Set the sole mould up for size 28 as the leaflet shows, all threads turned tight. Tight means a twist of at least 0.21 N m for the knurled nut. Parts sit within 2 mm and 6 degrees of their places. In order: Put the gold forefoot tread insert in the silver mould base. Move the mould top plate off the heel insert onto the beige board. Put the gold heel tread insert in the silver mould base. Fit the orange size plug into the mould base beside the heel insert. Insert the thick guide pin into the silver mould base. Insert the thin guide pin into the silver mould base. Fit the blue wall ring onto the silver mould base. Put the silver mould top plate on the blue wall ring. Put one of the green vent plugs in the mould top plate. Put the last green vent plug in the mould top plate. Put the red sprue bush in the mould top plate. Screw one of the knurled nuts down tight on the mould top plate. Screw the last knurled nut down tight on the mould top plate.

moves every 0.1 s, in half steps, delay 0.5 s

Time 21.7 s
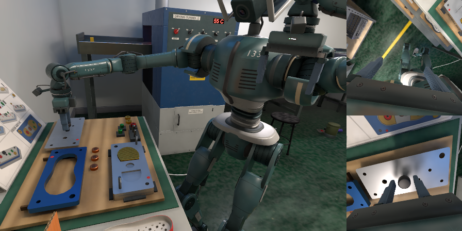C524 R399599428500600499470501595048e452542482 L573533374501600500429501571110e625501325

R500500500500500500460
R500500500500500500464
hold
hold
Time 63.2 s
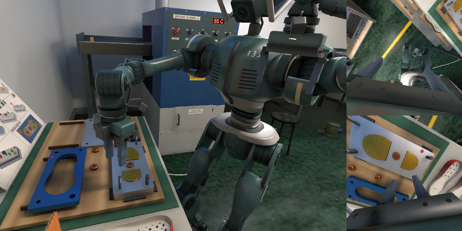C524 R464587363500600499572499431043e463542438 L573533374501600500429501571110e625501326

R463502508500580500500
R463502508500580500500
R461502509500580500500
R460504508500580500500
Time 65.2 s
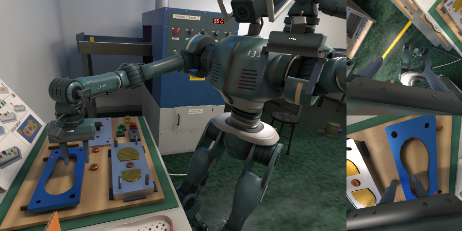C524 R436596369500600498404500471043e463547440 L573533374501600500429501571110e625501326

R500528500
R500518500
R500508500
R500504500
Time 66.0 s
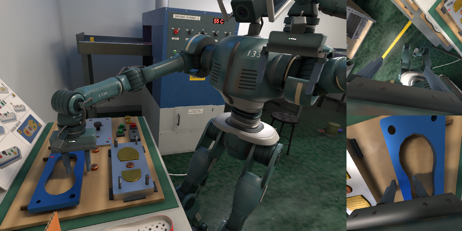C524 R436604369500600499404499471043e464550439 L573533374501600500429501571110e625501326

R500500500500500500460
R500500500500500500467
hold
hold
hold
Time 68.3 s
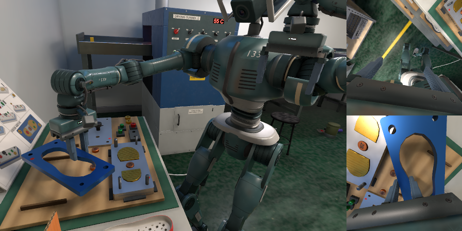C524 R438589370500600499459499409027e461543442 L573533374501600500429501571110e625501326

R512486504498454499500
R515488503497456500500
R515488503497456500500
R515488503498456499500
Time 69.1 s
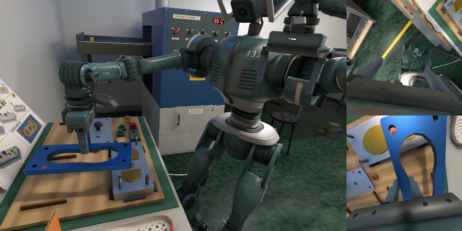C524 R443585371500600499526499404027e459540445 L573533374501600500429501571110e625501326

R517496504498456499500
R517496504498456499500
R518496506498456499500
R519496504498456499500
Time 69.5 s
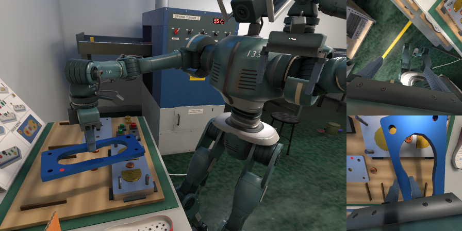C524 R447583372501600499558499418027e458540446 L573533374501600500429501571110e625501326

R519496504500454497500
R519496504500454497500
R521496505498456499500
R520498507498456499500
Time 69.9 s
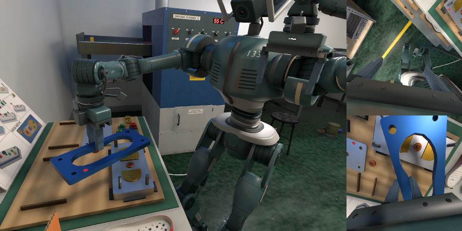C524 R451583373500600499582499442027e458541447 L573533374501600500429501571110e625501326

R521498505500454497500
R523500506500456497500
R523502506500456497500
R523506506501456498500
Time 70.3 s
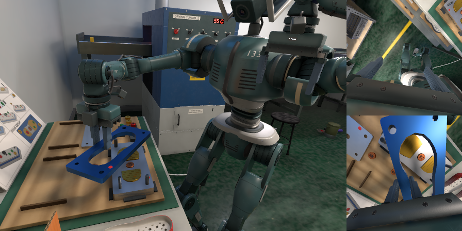C524 R455583374500600499596499474027e457541449 L573533374501600500429501571110e625501326

R523510506501458498500
R515514503500472497500
R506516502500488497500
R502510501
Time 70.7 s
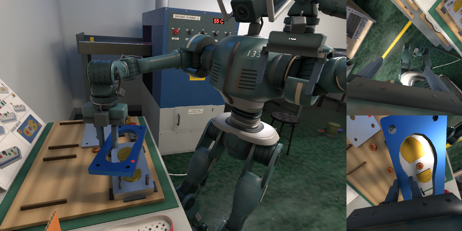C524 R459584375501600499600499508027e457541450 L573533374501600500429501571110e625501326

R500502500
R500498500501500498500
hold
hold
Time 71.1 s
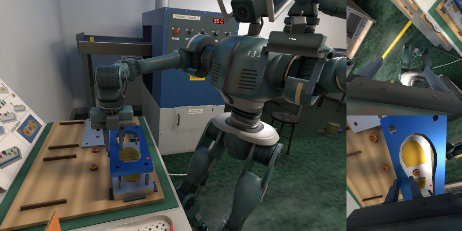C524 R462588376501600499596499529027e457543451 L573533374501600500429501571110e625501326

hold
hold
hold
hold
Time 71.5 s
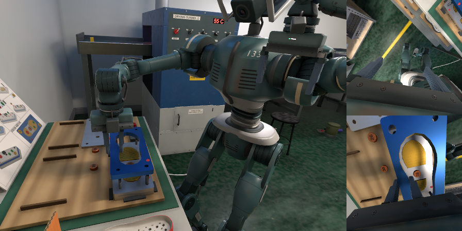C524 R462589376501600500596499529027e457543451 L573533374501600500429501571110e625501326

R503494500
hold
R502496501
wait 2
R502500501500498500500
R504502501
R504504501
R502504501
R500506500
R500504500
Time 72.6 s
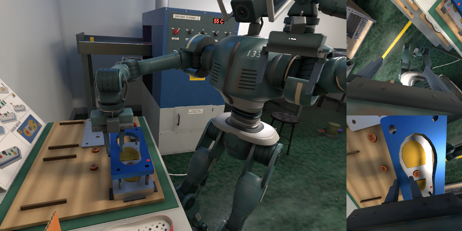C524 R462589376501600500596499530027e457543451 L573533374501600500429501571110e625501326

R502504501
R502504501
R500510500
R500512500
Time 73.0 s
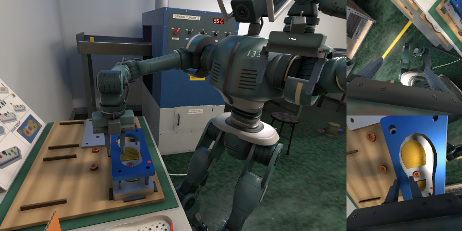C524 R463591376501600499595500530027e457544451 L573533374501600500429501571110e625501326

hold
R502500501
hold
hold
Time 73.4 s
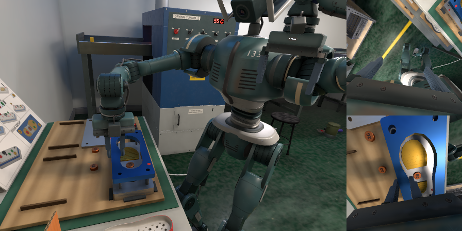C524 R462593376500600499595500530027e457545451 L573533374501600500429501571110e625501326

R500502500
R500508500
R500514500
R500516500
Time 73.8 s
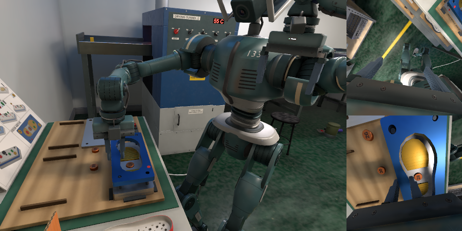C524 R462595376501600499595500530027e457546451 L573533374501600500429501571110e625501326

R500516500
R502512501
R503506500
R503504500
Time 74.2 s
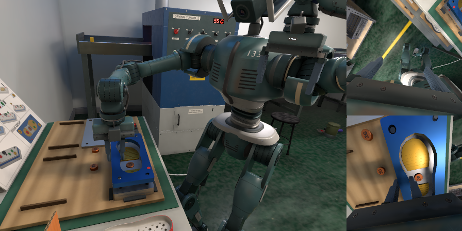C524 R462596376501600499595500530027e457547451 L573533374501600500429501571110e625501326

hold
R500498500500500500500
hold
hold
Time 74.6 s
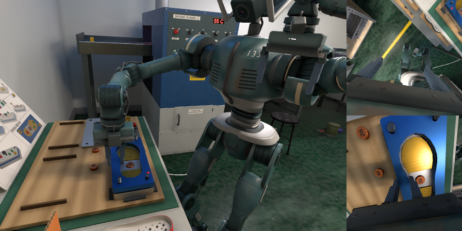C524 R462600376500600499595500530027e458548451 L573533374501600500429501571110e625501326

R500500500499500502510
R500500500499500502508
hold
hold
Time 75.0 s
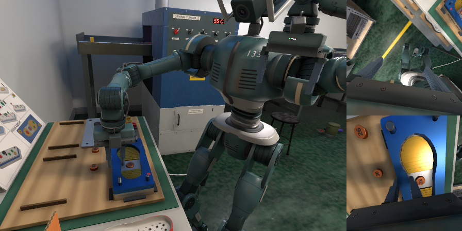C524 R462601376501600499595500530027e458548451 L573533374501600500429501571110e625501326

hold
hold
hold
hold
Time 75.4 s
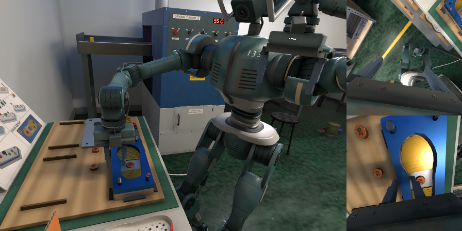C524 R462601376500600499595500530035e458548451 L573533374501600500429501571110e625501326

R499502502
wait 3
R500486500
R498468503500496500500
R487452522500480500500
R471446548500464500512
R458458573500450500500
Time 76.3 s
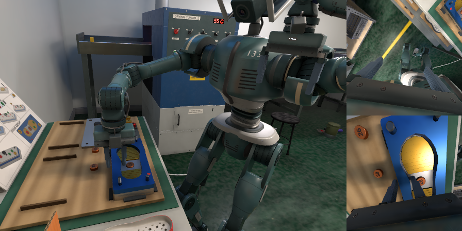C524 R462601376500600499595500530035e458548452 L573533374501600500429501571110e625501326

R449478589501440498500
R445494594501432498500
R444498595500428500500
R446500596502426501500
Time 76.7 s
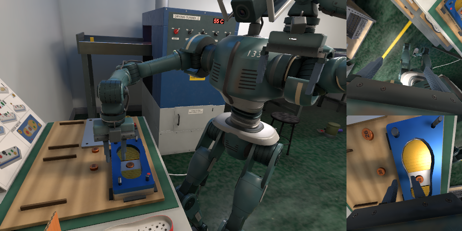C524 R460594379500600499592501540035e455544457 L573533373501600500429500571110e625501326

R446500596502424501500
R445500594500424500500
R445500594501428498500
R447502595503434500500
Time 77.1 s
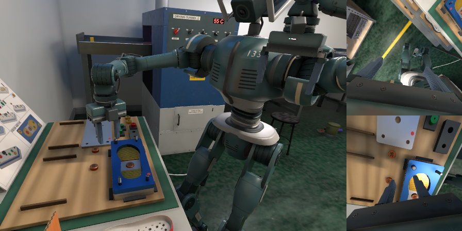C524 R449590398500600499565501576047e451541476 L573533374501600500429500571110e625501326

R449506589500442500500
R456510575500454500500
R467514557500468500500
R482518532502482501500
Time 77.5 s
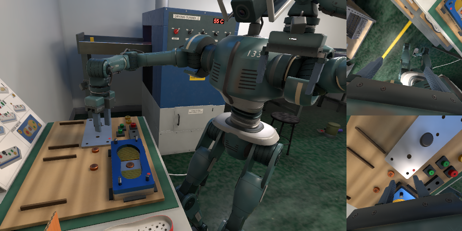C524 R438589418499600498516502599047e453538495 L573533374501600500429500571110e625501325

R492520514502492501500
R499514502
R500508500
hold
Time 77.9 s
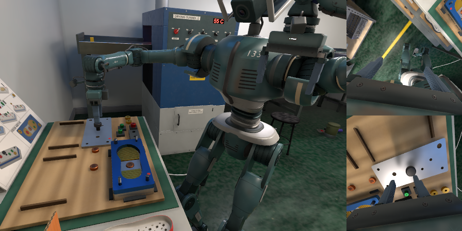C524 R427591436500600499477501597047e456536507 L573532374501600500429501571110e625501326

hold
hold
R501508496
R502516494
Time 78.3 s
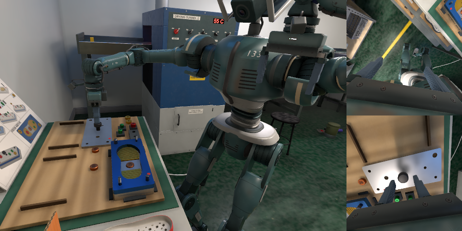C524 R426594439499600499471501596047e457536508 L573533374501600500429501571110e625501326

R501528496
R498534499498500499500
R500528500
R500518500
R500510500
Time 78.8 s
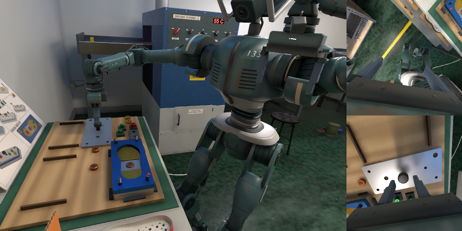C524 R426596438499600499472501596047e457537507 L573533374501600500429501571110e625501326

hold
R500502500
R500500500500500500460
R500500500500500500460
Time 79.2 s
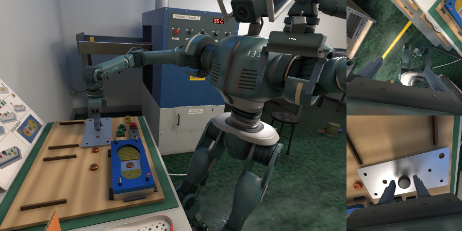C524 R426602438500600499471501596047e457539507 L573533374501600500429501571110e625501326

R500500500500500500460
R500500500500500500462
hold
hold
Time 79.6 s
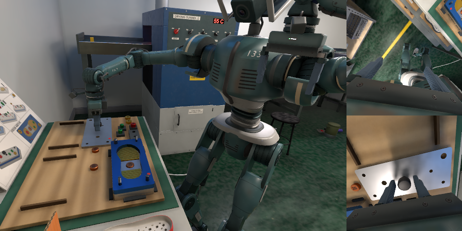C524 R426603438500600498472501596047e457539507 L573533374501600500429501571110e625501326

hold
hold
R500486500
R500468500
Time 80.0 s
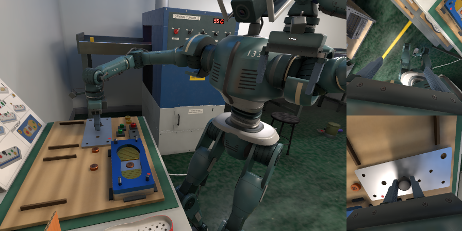C524 R426603438500600499472501596032e457539507 L573533374501600500429501571110e625501326

R502434494
R510406485
R526402467500498500500
R539416449
R554446431
R563470419
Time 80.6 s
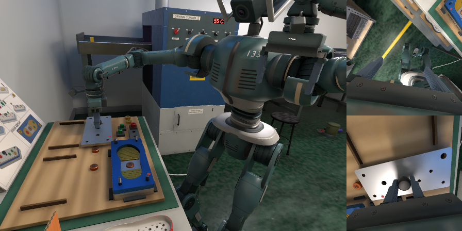C524 R426597438500600499472501596032e456537507 L573533374501600500429501571110e625501325

R568488416e484504430
R568494416e486500426
R570496415
R569496414500498500500
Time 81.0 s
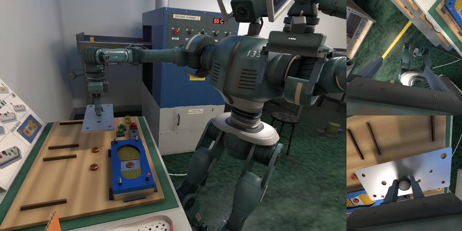C524 R434580428500600499471501596032e454535500 L573532374501600500429501571110e625501326

R568494416
R568496416
R567498417
R563502422
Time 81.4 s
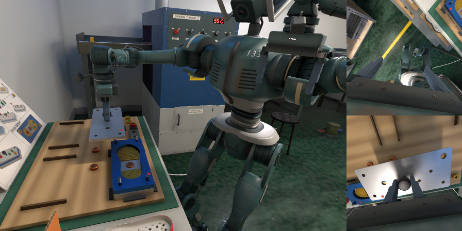C524 R449579410500600499471501596032e451536484 L573533374501600500429501571110e625502326

R553508437
R539512452
R520516475
R509516491
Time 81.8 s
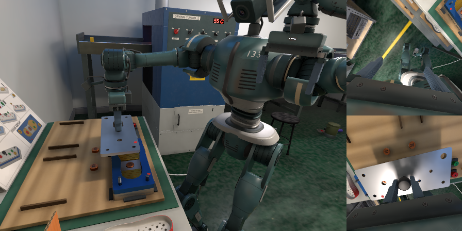C524 R463579392500600500470500595032e452537465 L573532374501600500429501571110e625501326

R500510500
R499502502
R499498502
hold
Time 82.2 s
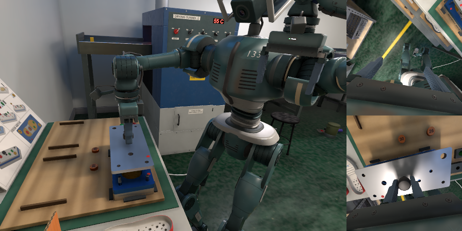C524 R472582381500600499470501595032e455539454 L573533373501600500429501571110e625501326

hold
hold
hold
hold
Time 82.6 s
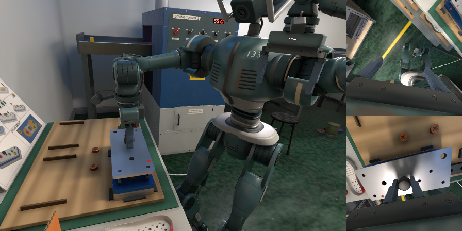C524 R472585381501600499470501595032e455540454 L573533374501600500429501571110e625502326

R502494501
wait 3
R500500497
R501504496499500502500
R502506497
R501504498
R500504500
R500506500
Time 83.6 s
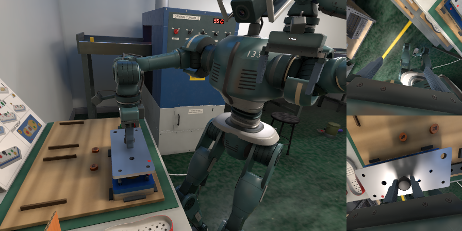C524 R472585381501600499470501595032e455540454 L573533374501600500429501571110e625502326

R500510500
R502514501
R502510501
hold
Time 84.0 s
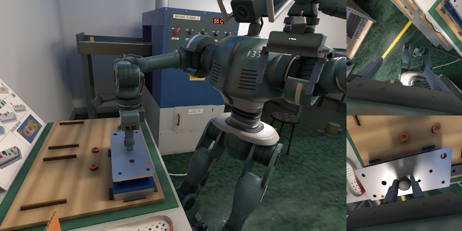C524 R472587380500600499470501595032e455541454 L573533374501600500429501571110e625502326

hold
hold
R500500500
R500506500
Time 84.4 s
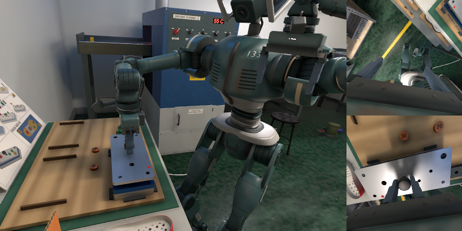C524 R472590380500600499470501595032e455542454 L573533374501600500429501571110e625502326

R500508500
R500506500
R500502500
R500500500
hold
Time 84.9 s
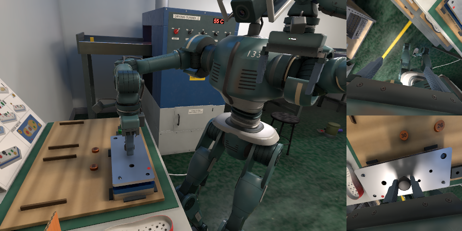C524 R472591380500600499470501595032e456543454 L573533374501600500429501571110e625502326

hold
hold
R502500501500502500510
R502500501500502500508
